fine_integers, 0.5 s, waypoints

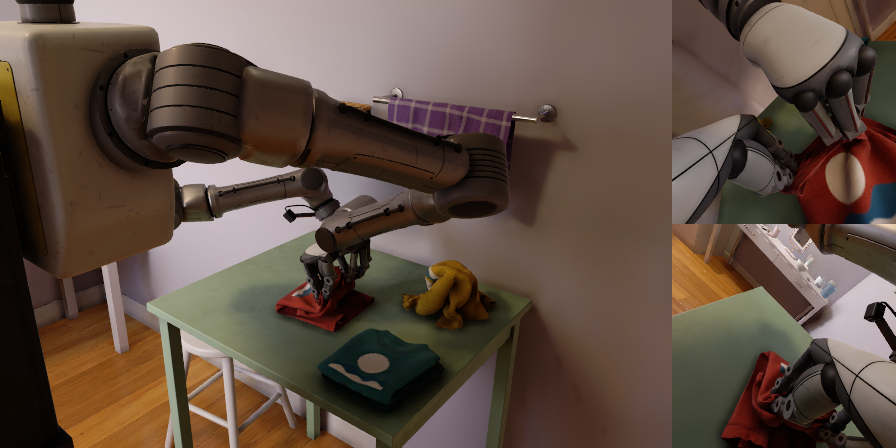R 550 -5 69, 14 0 -99, -1 100 0, 0, tips 17 40 134, 26 55 136, 5 52 135, -11 52 132. L 658 0 69, 15 0 -99, -1 100 0, 0, tips 17 -44 135, 28 -56 136, 7 -56 135, -11 -51 131. Base. Camera -283 -734 662, 72 59 -36, 64 -77 0
55039,-527,6858,-128,29981,44,0,1680,4001,13428,2603,5458,13587,509,5178,13509,-1111,5184,13177,65840,13,6851,-84,29953,-31,0,1744,-4420,13468,2812,-5580,13556,681,-5616,13546,-1114,-5135,13118,0,0,0

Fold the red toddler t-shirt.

55254,-1718,4168,-134,30763,56,0,2018,7062,12091,2058,3586,12714,536,4294,13017,-1112,5254,13166,65853,-1154,4118,-74,30696,-7,0,2099,-7476,12021,2112,-3966,12833,595,-4691,13073,-1115,-5129,13119,-4,-1,-1
